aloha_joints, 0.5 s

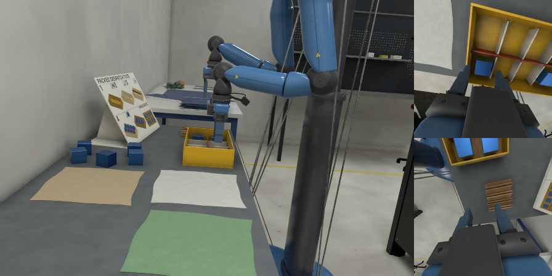R joints 7 -18 132 0 -114 -98, 306 -243 1002, 0 0 -100, 100 1 0, 53. L joints -23 -22 116 0 -95 24, 283 129 902, 0 0 -100, 2 -100 0, 58. Torso joints 822. Base. Camera 347 1302 1193, -2 -97 -25, -100 0 7
[-0.407, -0.376, 2.032, -0.002, -1.656, 0.423, 0.61, 0.122, -0.315, 2.306, 0.003, -1.990, -1.702, 0.56, 0.822, 0.000, 0.000, 0.000]

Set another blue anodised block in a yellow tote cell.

[-0.216, -0.143, 1.854, 0.000, -1.712, 0.295, 0.68, 0.122, -0.316, 2.307, 0.003, -1.989, -1.702, 0.56, 0.822, 0.000, 0.000, 0.000]
